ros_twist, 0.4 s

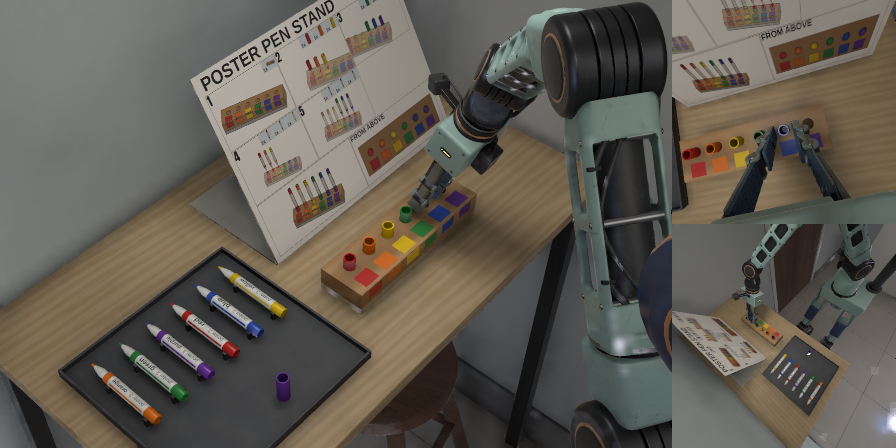R 509 -307 71, 35 0 -94, 0 -100 0, 28. Camera -75 555 1067, 46 -52 -72, -75 -67 0

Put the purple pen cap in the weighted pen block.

twist: {linear: {x: -0.002, y: 0.006, z: 0.027}, angular: {x: 0.00, y: 0.00, z: 0.00}}
gripper: {position: 0.028}
